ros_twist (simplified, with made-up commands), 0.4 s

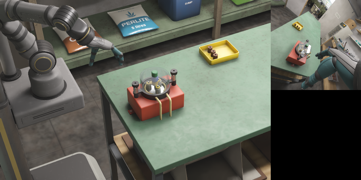R 223 -288 265, 0 0 -100, 93 -37 0, 81, tips 13 -10 103, 20 88 105, 6 89 105. Base. Camera -146 -1448 1173, 28 70 -65, 91 -41 -5

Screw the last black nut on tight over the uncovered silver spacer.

twist: {linear: {x: -0.014, y: -0.001, z: 0.010}, angular: {x: 0.00, y: -0.01, z: 0.63}}
gripper: {position: 0.081}
thumb: {thumb_x: 0.000, thumb_y: 0.000, thumb_z: 0.000}
index: {index_x: 0.000, index_y: 0.000, index_z: 0.000}
middle: {middle_x: 0.000, middle_y: 0.000, middle_z: 0.000}
cmd_vel: {linear: {x: 0.000, y: 0.000}, angular: {z: 0.000}}
